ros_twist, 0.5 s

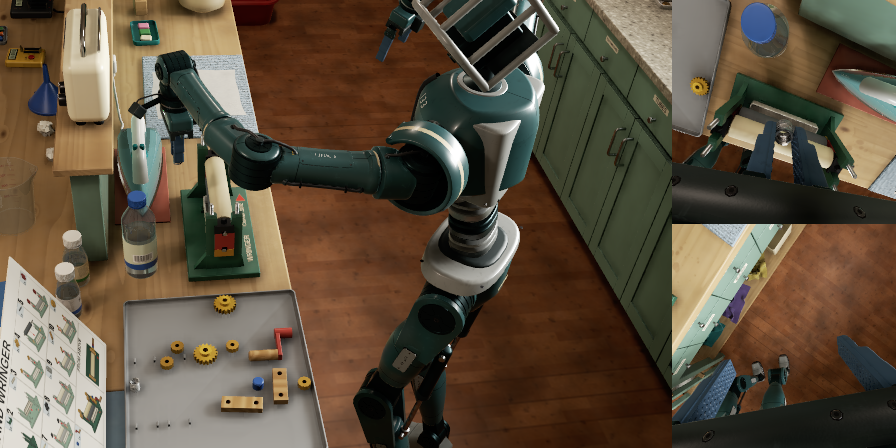R 356 -288 1193, 26 1 -96, 0 -100 -1, 110. L 557 306 1129, 0 0 -100, 76 -65 0, 18. Base. Camera -415 1521 2286, 33 -68 -65, -86 -50 9

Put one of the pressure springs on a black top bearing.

right_twist: {linear: {x: 0.000, y: 0.000, z: 0.000}, angular: {x: 0.00, y: 0.00, z: 0.00}}
right_gripper: {position: 0.110}
left_twist: {linear: {x: 0.051, y: -0.255, z: -0.041}, angular: {x: 0.00, y: 0.00, z: -0.23}}
left_gripper: {position: 0.010}
cmd_vel: {linear: {x: 0.000, y: 0.000}, angular: {z: 0.000}}
